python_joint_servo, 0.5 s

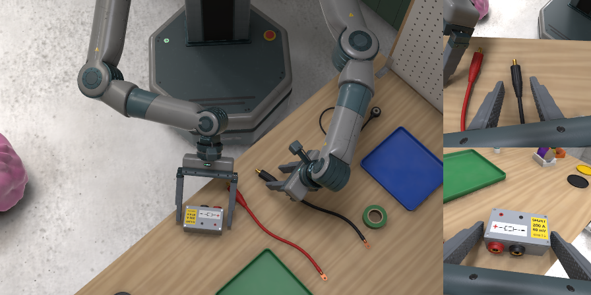R joints 67 17 -70 89 -164 85 72, 831 -78 23, 79 -13 -60, -16 -99 0, 122. L joints 88 15 -84 38 -66 100 -104, 739 121 53, -32 -39 -87, -78 63 0, 48. Torso joints 568. Camera 1385 -50 1739, -40 2 -92, 5 100 -1
right.servo_j([1.161, 0.300, -1.222, 1.559, -2.867, 1.481, 1.255])
right.gripper.move(0.122)
left.servo_j([1.540, 0.264, -1.472, 0.661, -1.154, 1.737, -1.807])
left.gripper.move(0.048)
torso.move(0.568)

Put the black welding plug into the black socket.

right.servo_j([1.246, 0.326, -1.285, 1.614, -2.782, 1.517, 1.303])
right.gripper.move(0.126)
